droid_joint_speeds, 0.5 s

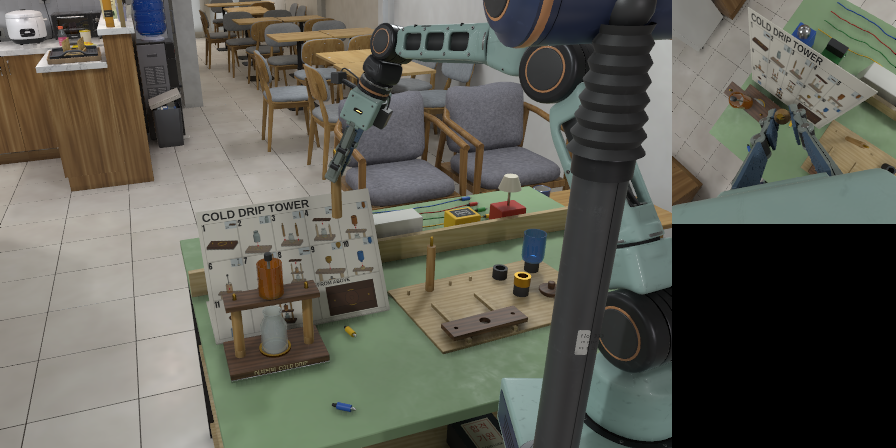R joints -26 29 16 67 6 63 -35, 518 437 391, 13 41 -90, 95 -31 0, 21. Torso joints 331. Base. Camera -659 359 805, 91 6 -41, 6 -100 -2

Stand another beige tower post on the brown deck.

[-0.44, 0.12, -0.01, -0.20, -0.19, 0.00, 0.43, 0.92, 0.000, 0.000, 0.000, 0.000]
